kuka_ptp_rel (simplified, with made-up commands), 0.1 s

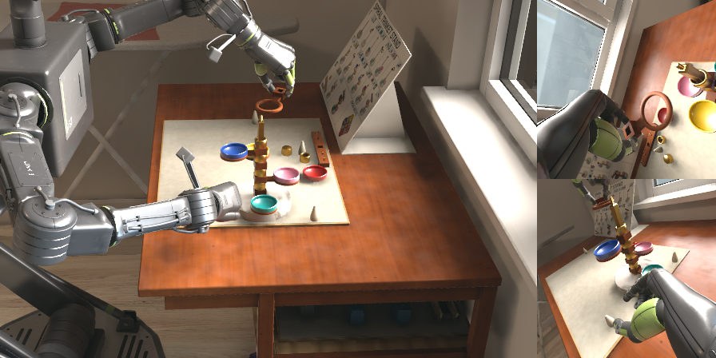R joints 75 64 -91 109 138 -37 -5, 395 -110 81, -46 66 -59, 82 57 0, 19, tips 15 23 124, 15 71 125, 7 43 74, -10 40 66, -21 39 60. L joints 104 31 -84 104 63 -92 41, 530 118 235, 15 38 -91, -93 36 0, 10, tips 15 -28 124, 15 -64 125, 7 -44 65, -10 -41 58, -21 -40 52. Torso joints 293. Base. Camera 608 -1557 982, -5 86 -50, 100 7 2

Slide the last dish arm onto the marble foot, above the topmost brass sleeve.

R: GRIP(18.7)
L: PTP_REL {A1 3.22, A2 -6.53, A3 -2.90, A4 -5.49, A5 2.73, A6 -3.81, A7 7.55}
L: GRIP(0.0)
L: SET_middle({middle_x 0.1, middle_y -0.9, middle_z -0.7})
L: SET_ring({ring_x -0.9, ring_y -0.9, ring_z -1.7})
